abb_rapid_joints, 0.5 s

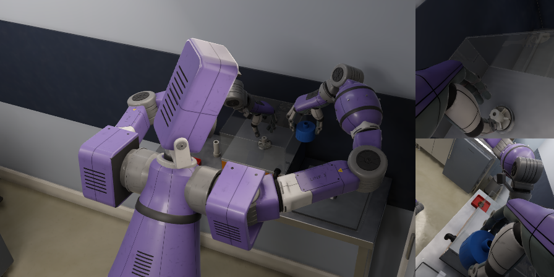R joints 128 58 -81 89 127 -88 -59, 486 -221 309, 0 0 -100, -9 100 0, 52, tips 16 11 124, 24 79 126, 6 79 125, -10 43 56. L joints 108 21 -76 96 57 -71 40, 562 -55 188, 0 0 -100, -83 56 0, 33, tips 14 -23 125, 24 -71 125, 7 -71 125, -10 -41 61. Torso joints 386. Base. Camera -748 -568 1380, 66 37 -65, 43 -90 -7
T_ROB_R: MoveAbsJ [127.9,58.3,-80.5,89.0,126.8,-88.2,-59.3], vmax, fine, tool0;
T_ROB_R: g_MoveTo 52.5;
T_ROB_R: Set_thumb [15.9,11.5,124.5];
T_ROB_R: Set_index [23.6,78.7,125.7];
T_ROB_R: Set_middle [6.5,79.2,125.5];
T_ROB_R: Set_ring [-10.2,42.9,55.8];
T_ROB_L: MoveAbsJ [108.1,21.2,-76.0,95.7,57.1,-71.2,39.8], vmax, fine, tool0;
T_ROB_L: g_MoveTo 33.4;
T_ROB_L: Set_thumb [14.5,-23.0,124.7];
T_ROB_L: Set_index [24.0,-71.5,125.5];
T_ROB_L: Set_middle [6.6,-71.3,125.2];
T_ROB_L: Set_ring [-10.1,-41.3,60.9];
Set_torso [386.3];
Set_base [0.0,0.0,0.0];

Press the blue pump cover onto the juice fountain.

T_ROB_R: MoveAbsJ [127.4,34.3,-81.2,70.0,126.7,-91.9,-68.1], vmax, fine, tool0;
T_ROB_R: g_MoveTo 37.1;
T_ROB_R: Set_thumb [17.3,36.6,120.4];
T_ROB_R: Set_index [22.3,67.4,124.3];
T_ROB_R: Set_middle [6.1,65.0,121.6];
T_ROB_R: Set_ring [-10.2,43.0,55.7];
T_ROB_L: MoveAbsJ [116.2,26.1,-68.3,96.7,67.6,-79.8,35.0], vmax, fine, tool0;
T_ROB_L: g_MoveTo 50.8;
T_ROB_L: Set_thumb [14.5,-13.7,124.6];
T_ROB_L: Set_index [23.5,-79.8,125.4];
T_ROB_L: Set_middle [6.6,-79.6,125.2];
T_ROB_L: Set_ring [-10.1,-40.8,65.4];
Set_torso [385.4];
